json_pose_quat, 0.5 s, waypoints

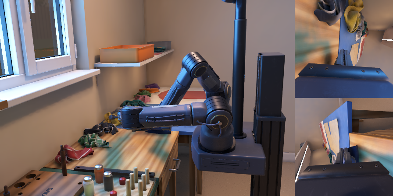R 327 -199 831, 0 -87 -49, 0 49 -87, 4. L 558 -195 829, 17 -86 -48, 0 -49 87, 3. Base. Camera 41 1355 1353, 25 -94 -23, -97 -25 -4
{"right": {"position": [0.327, -0.199, 0.831], "rotation": [0.002, 0.000, 0.865, -0.503], "gripper": 0.004}, "left": {"position": [0.558, -0.195, 0.829], "rotation": [0.504, 0.859, 0.044, 0.072], "gripper": 0.003}, "base": [0.000, 0.000, 0.000]}

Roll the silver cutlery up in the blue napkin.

{"right": {"position": [0.327, -0.203, 0.818], "rotation": [0.002, 0.001, 0.880, -0.474]}, "left": {"position": [0.558, -0.200, 0.816], "rotation": [0.472, 0.878, 0.040, 0.074], "gripper": 0.004}}
